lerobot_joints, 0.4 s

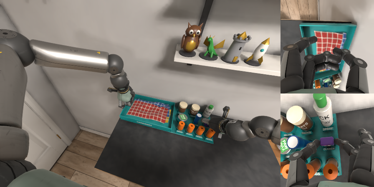R joints 89 54 -114 111 -33 -37 -137, 621 -232 57, 64 9 -76, 1 -99 -11, 34, tips 0 -27 145, 23 79 145, 0 25 147, -23 79 145. L joints 110 44 -121 109 -61 -9 -28, 578 241 116, 31 0 -95, 95 -1 31, 0, tips 0 22 137, 23 -32 146, 0 20 110, -23 20 110. Torso joints 790. Base. Camera 134 25 651, 69 22 -69, 31 -95 0
{"right_j1.pos": 88.7, "right_j2.pos": 54.0, "right_j3.pos": -114.5, "right_j4.pos": 111.3, "right_j5.pos": -32.9, "right_j6.pos": -36.6, "right_j7.pos": -136.8, "right_grip.pos": 27, "right_thumb_x.pos": 0.0, "right_thumb_y.pos": -27.0, "right_thumb_z.pos": 145.0, "right_index_x.pos": 23.0, "right_index_y.pos": 78.7, "right_index_z.pos": 144.8, "right_middle_x.pos": 0.0, "right_middle_y.pos": 24.5, "right_middle_z.pos": 146.8, "right_ring_x.pos": -23.0, "right_ring_y.pos": 78.8, "right_ring_z.pos": 145.1, "left_j1.pos": 109.9, "left_j2.pos": 44.4, "left_j3.pos": -121.5, "left_j4.pos": 109.4, "left_j5.pos": -60.6, "left_j6.pos": -8.5, "left_j7.pos": -27.9, "left_grip.pos": 0, "left_thumb_x.pos": 0.0, "left_thumb_y.pos": 22.5, "left_thumb_z.pos": 136.7, "left_index_x.pos": 23.0, "left_index_y.pos": -32.5, "left_index_z.pos": 146.5, "left_middle_x.pos": 0.0, "left_middle_y.pos": 19.9, "left_middle_z.pos": 110.0, "left_ring_x.pos": -23.0, "left_ring_y.pos": 20.0, "left_ring_z.pos": 109.9, "t1.pos": 789.9, "forward.pos": 0.0, "left.pos": 0.0, "turn_left.pos": 0.0}

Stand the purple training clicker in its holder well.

{"right_j1.pos": 88.7, "right_j2.pos": 54.0, "right_j3.pos": -114.5, "right_j4.pos": 111.3, "right_j5.pos": -32.9, "right_j6.pos": -36.6, "right_j7.pos": -136.8, "right_grip.pos": 34, "right_thumb_x.pos": 0.0, "right_thumb_y.pos": -31.6, "right_thumb_z.pos": 145.0, "right_index_x.pos": 23.0, "right_index_y.pos": 95.6, "right_index_z.pos": 134.2, "right_middle_x.pos": 0.0, "right_middle_y.pos": 29.3, "right_middle_z.pos": 146.8, "right_ring_x.pos": -23.0, "right_ring_y.pos": 98.0, "right_ring_z.pos": 133.3, "left_j1.pos": 109.9, "left_j2.pos": 44.4, "left_j3.pos": -121.5, "left_j4.pos": 109.4, "left_j5.pos": -60.6, "left_j6.pos": -8.5, "left_j7.pos": -27.9, "left_grip.pos": 0, "left_thumb_x.pos": 0.0, "left_thumb_y.pos": 23.4, "left_thumb_z.pos": 137.3, "left_index_x.pos": 23.0, "left_index_y.pos": -33.1, "left_index_z.pos": 146.5, "left_middle_x.pos": 0.0, "left_middle_y.pos": 19.6, "left_middle_z.pos": 110.1, "left_ring_x.pos": -23.0, "left_ring_y.pos": 19.8, "left_ring_z.pos": 110.8, "t1.pos": 789.9, "forward.pos": 0.1, "left.pos": 0.0, "turn_left.pos": 0.0}
